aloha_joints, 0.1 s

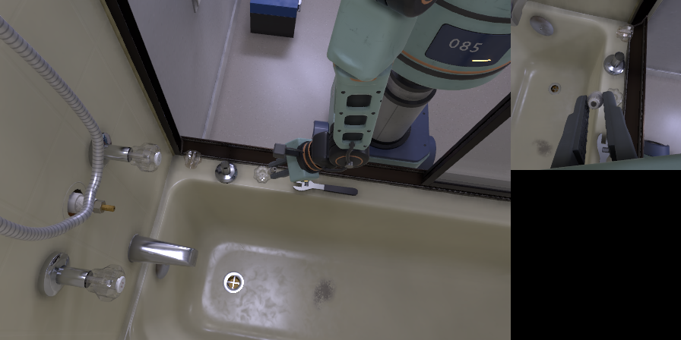R joints 38 83 6 104 -130 48 -17, 382 -358 566, 2 -63 -77, -94 -28 21, 16. Torso joints 142. Camera 730 -337 1373, -40 -6 -92, -15 99 0
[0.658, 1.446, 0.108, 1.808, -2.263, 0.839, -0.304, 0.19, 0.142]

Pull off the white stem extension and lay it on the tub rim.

[0.787, 1.533, 0.152, 1.773, -2.418, 0.748, -0.172, 0.00, 0.142]
